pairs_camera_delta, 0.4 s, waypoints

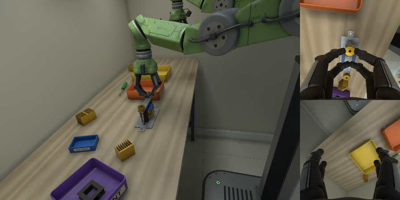R 161 -352 1018, 11 87 48, -77 38 -51, 126, tips 18 -74 147, 18 74 147, -18 74 147, -18 -74 147. L -7 -25 744, 9 90 43, 98 0 -22, 18, tips 19 16 146, 18 -18 146, -18 -6 142, -18 6 142. Base. Camera 435, -11 -87 -49

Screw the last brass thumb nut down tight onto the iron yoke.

R: position x=+0 y=+0 z=+0 middle middle_x=+0 middle_y=+0 middle_z=+0 | L: position x=-14 y=-2 z=+10 rotation rx=+5.8 ry=+45.5 rz=+25.8 grip=-15 thumb thumb_x=+0 thumb_y=-16 thumb_z=-7 index index_x=+0 index_y=+23 index_z=-10 middle middle_x=+0 middle_y=+10 middle_z=-6 ring ring_x=+0 ring_y=-10 ring_z=-5 | base forward=+0 left=+0 turn_left=+0.0
